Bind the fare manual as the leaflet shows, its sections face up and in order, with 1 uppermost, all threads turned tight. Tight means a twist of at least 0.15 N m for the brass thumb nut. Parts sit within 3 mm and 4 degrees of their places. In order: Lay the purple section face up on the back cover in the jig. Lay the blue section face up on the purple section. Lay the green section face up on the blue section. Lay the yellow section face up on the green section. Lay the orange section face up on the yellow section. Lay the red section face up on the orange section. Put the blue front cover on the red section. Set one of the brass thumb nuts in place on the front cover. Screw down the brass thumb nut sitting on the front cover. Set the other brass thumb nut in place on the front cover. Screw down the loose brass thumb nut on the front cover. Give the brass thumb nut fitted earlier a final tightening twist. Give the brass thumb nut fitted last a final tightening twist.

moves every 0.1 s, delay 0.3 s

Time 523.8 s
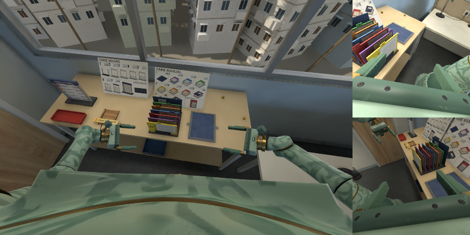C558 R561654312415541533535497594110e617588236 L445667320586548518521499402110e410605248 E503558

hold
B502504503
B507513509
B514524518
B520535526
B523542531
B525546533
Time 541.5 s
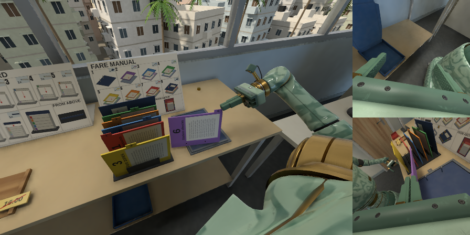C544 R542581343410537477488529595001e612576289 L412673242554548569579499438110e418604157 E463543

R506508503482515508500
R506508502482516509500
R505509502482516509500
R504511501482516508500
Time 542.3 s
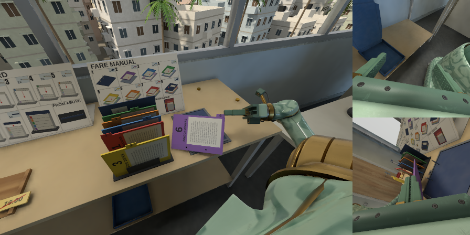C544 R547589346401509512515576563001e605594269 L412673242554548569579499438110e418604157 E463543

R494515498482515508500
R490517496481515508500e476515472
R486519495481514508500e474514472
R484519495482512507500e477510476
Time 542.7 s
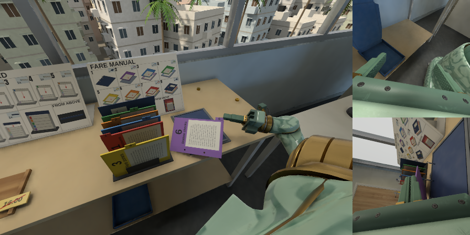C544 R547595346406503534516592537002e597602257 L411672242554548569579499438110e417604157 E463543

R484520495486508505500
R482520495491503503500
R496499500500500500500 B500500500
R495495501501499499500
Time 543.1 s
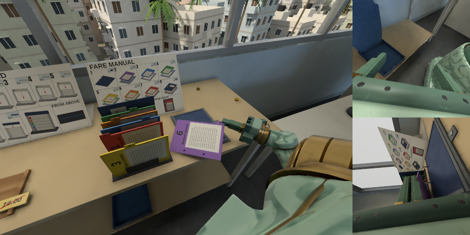C544 R547601346416503555510599509004e587607245 L411672242554548569579499438110e416604157 E463543

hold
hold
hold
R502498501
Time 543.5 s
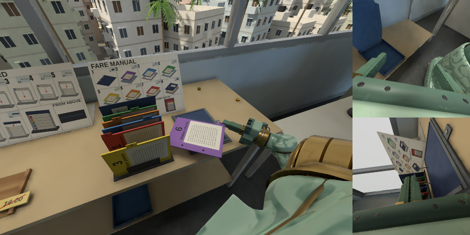C544 R548602345418504557509599507002e587607242 L412673242554548569579499438110e418604157 E463543

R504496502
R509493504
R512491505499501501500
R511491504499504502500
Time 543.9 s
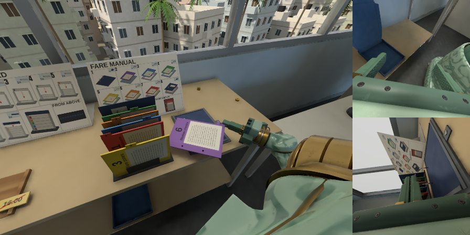C544 R548602346418504557510599508001e587607243 L412673242554548569579499438110e418604157 E463543

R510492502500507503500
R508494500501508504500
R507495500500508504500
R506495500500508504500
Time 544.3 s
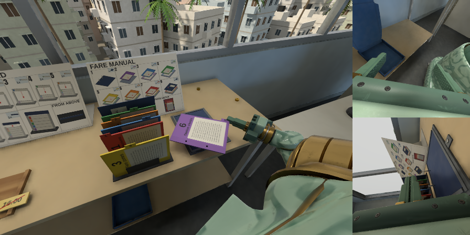C544 R553599348420503560508599506001e588606244 L412673242554548569579499438110e418604157 E463543

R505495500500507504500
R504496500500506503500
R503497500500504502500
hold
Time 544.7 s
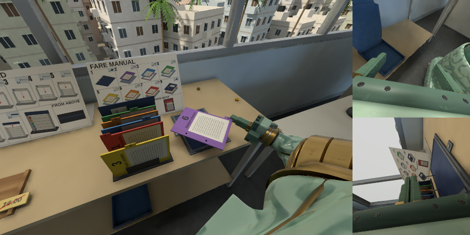C544 R556596348428499570504600506001e583608240 L412673242554548569579499438110e418604157 E463543

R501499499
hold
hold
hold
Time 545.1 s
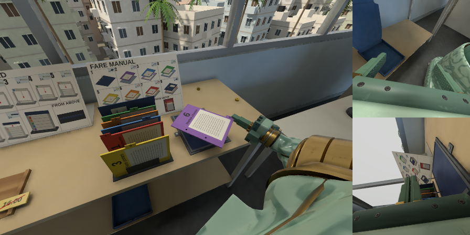C544 R557596348432497573502600506001e581609238 L412673242554548569579499438110e418604157 E463543

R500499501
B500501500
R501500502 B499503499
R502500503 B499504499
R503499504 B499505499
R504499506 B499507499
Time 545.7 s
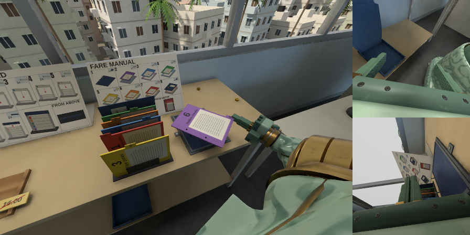C544 R557595348432497573502600506001e581609238 L412672242554548569579499438110e417604157 E463543

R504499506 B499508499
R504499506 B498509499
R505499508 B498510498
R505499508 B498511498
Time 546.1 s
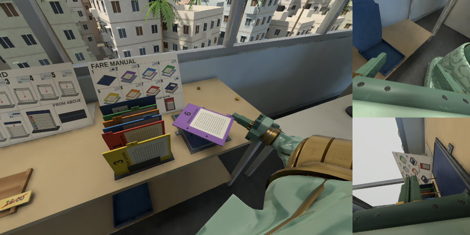C544 R558596350432497573502600506001e582609239 L412672242554548569579499438110e417604157 E463543

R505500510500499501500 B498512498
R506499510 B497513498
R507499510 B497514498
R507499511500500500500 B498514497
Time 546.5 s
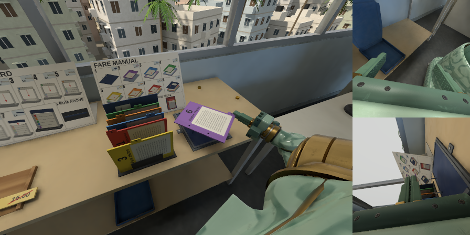C544 R560596354431497573502600506001e584609243 L412673242554548569579499438110e418604157 E463543

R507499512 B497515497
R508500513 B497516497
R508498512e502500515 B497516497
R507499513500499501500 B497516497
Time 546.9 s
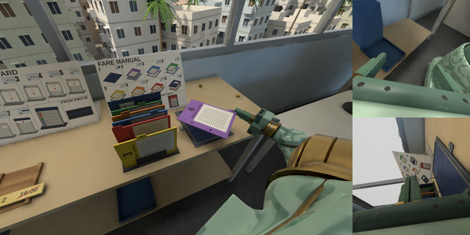C543 R563595359431497572502600506001e587608249 L412673242554548569579499438110e418604157 E463543

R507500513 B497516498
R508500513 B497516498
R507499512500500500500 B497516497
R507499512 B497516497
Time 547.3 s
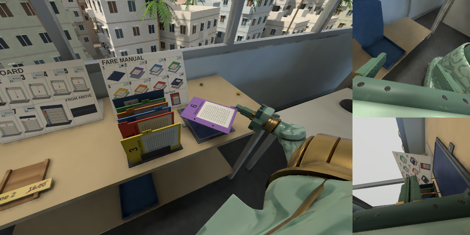C544 R566596364430497571502600506001e588608255 L412673242554548569579499438110e418604157 E463543

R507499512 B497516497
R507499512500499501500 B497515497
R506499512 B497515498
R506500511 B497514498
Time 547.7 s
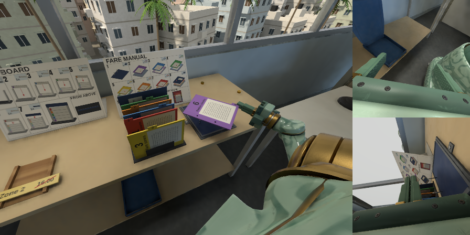C544 R570596370429497571502600506001e591607261 L412673242554548569579499438110e418604157 E463543

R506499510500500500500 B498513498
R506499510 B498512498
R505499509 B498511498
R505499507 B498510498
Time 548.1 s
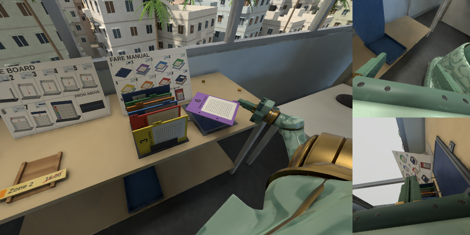C544 R572596375429497570502600506001e593605267 L412673242554548569579499438110e418604157 E463543

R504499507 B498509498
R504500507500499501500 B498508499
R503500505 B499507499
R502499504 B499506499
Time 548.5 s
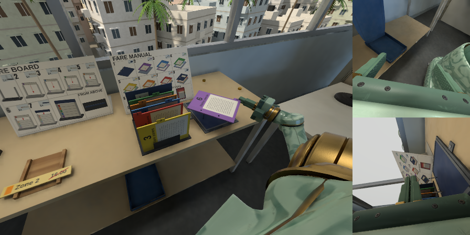C544 R575596379429497570502600506001e594603272 L412673242554548569579499438110e418604157 E463543

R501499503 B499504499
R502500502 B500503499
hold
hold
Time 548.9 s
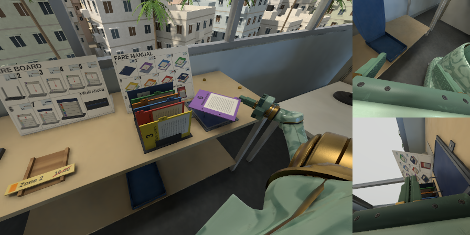C544 R576596382428497569502600506001e595602274 L412673242554548569579499438110e418604157 E463543

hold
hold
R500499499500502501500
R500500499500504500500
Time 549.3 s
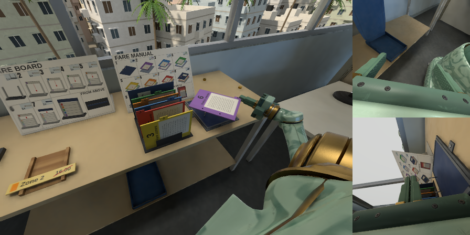C544 R576596382428497569502600506001e595602275 L412673242554548569579499438110e418604157 E463543

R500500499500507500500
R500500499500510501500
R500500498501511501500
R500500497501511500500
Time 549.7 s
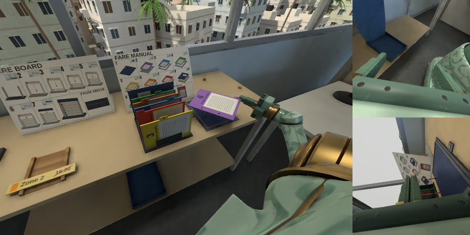C544 R576596382430497571502600506001e594603274 L412673242554548569579499438110e418604157 E463543

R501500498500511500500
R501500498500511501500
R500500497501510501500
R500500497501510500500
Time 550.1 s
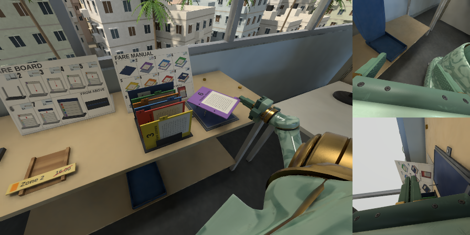C544 R576596382445497583504600506001e589607268 L412673242554548569579499438110e418604157 E463543

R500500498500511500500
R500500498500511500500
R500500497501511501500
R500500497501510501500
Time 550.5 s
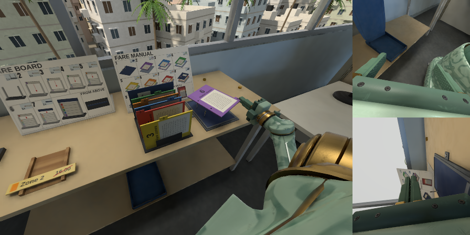C544 R576597381459497591505600505001e583611262 L412673242554548569579499438110e418604157 E463543

R500500497501510500500e477508494
R501499497501510500500
R501499498501508501500
R500500498500505501500
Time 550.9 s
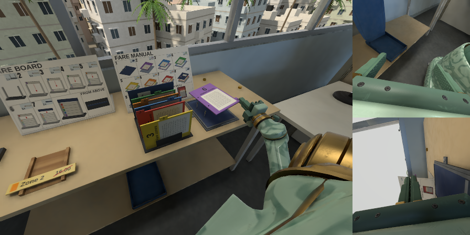C544 R576597380475497597506600505001e577614258 L412673242554548569579499438110e418604157 E463543

R500500499500503500500
hold
hold
R500502500
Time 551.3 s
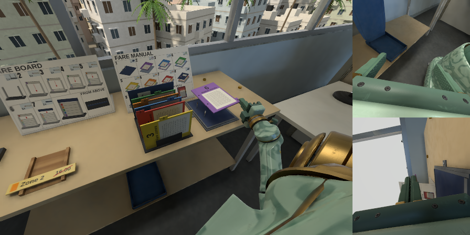C544 R576597379486497599507600504001e567616257 L412673242554548569579499438110e418604157 E463543

R500505500
R499509500501500501500
R499512500500500502500
R499513500
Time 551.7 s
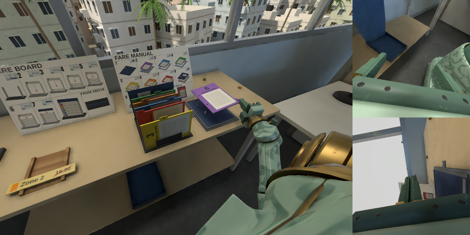C544 R576598379486497599507600504001e567616257 L412673242554548569579499438110e418604157 E463543

R499513500500500501500
R499510500
R500507500
R500504500
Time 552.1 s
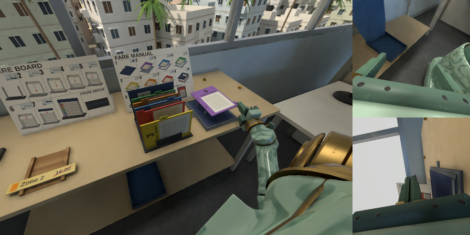C544 R576604379486496599506600504001e567616256 L412673242554548569579499438110e418604157 E463543

hold
hold
hold
hold
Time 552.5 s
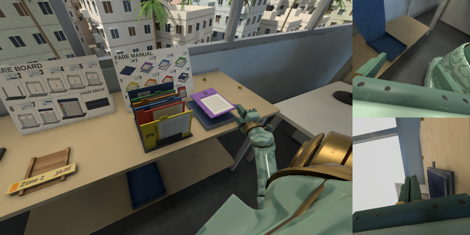C544 R576607380487496599505600504001e567616255 L412673242554548569579499438110e418604157 E463543

hold
R500498500
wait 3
R500501499500500501500
R500503499500500502500
R500504500
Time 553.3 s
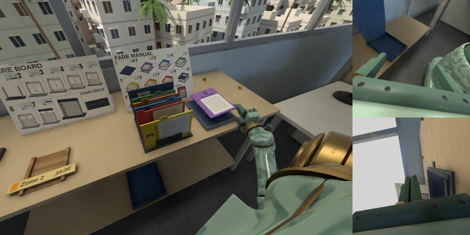C544 R576606380486496599506600504001e567616255 L412673242554548569579499438110e418604157 E463543

R500503500
R500503500
R500503499
R499502500498500499500
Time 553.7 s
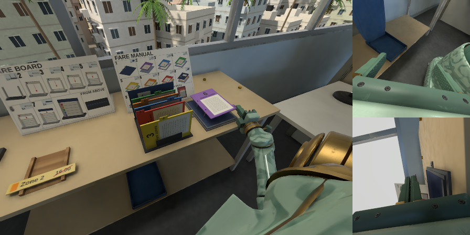C544 R576608380487497599504600504001e567616255 L412673242554548569579499438110e418604157 E463543

R499501500496500497500e508498499
R499500500495500496500
R500500500495500497500
R501500500497501499500
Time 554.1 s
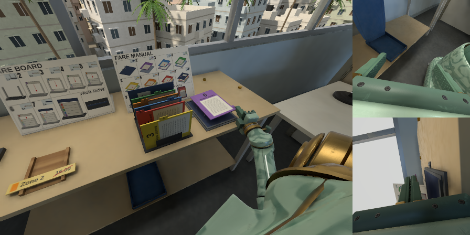C544 R576609380487498599505600503001e567616255 L412673242554548569579499438110e418604157 E463543

hold
hold
R500499500500500500525
hold
